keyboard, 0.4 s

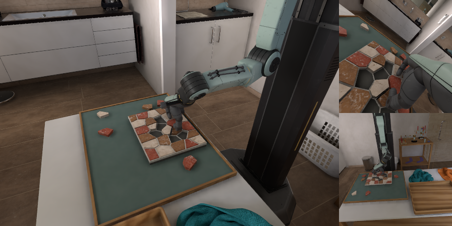R 11 522 680, -1 100 1, -34 -2 94, 28, tips 23 23 129, 23 87 130, 8 54 76, -14 52 67. Base. Camera 554, 0 57 82, 100 1 0

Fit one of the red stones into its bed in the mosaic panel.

> z6 thumb 0 -2 1 index -1 2 0
